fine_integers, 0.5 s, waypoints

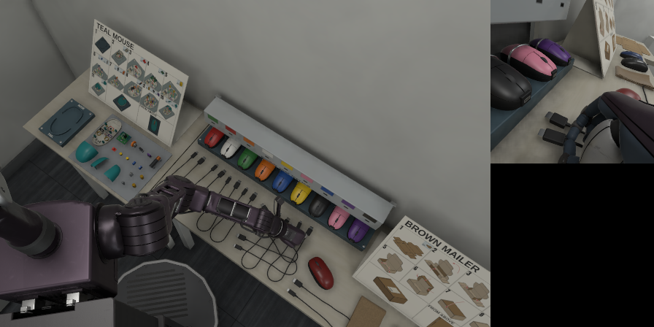R 150 -568 19, 30 -27 -91, -68 -74 0, 0, tips 15 31 90, 16 42 92, 5 37 56, -8 34 50, -18 33 45. Base. Camera -182 -317 1293, 43 -8 -90, -15 -99 2
14954,-56823,1944,27331,-10670,5765,0,1508,3091,9015,1647,4246,9165,545,3673,5577,-798,3390,5001,-1771,3322,4508,0,0,0

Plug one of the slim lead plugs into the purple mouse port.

8237,-63231,5632,27185,-11282,6293,0,1503,3311,8903,1702,3887,8946,540,3668,5644,-807,3456,5014,-1785,3388,4589,-3,16,1
